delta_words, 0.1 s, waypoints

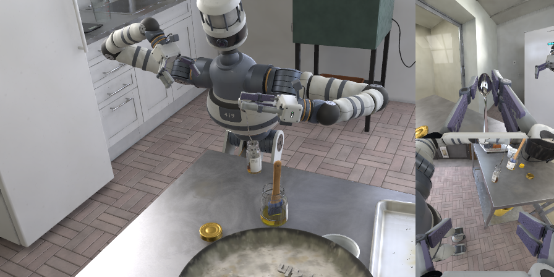R -132 589 1472, 49 68 -55, -68 -10 -73, 120. L 59 550 1165, -97 -23 -2, -3 3 100, 27. Camera 778, -5 49 87, 100 9 0

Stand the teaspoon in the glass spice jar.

L down 6 tipaway 0 close 3
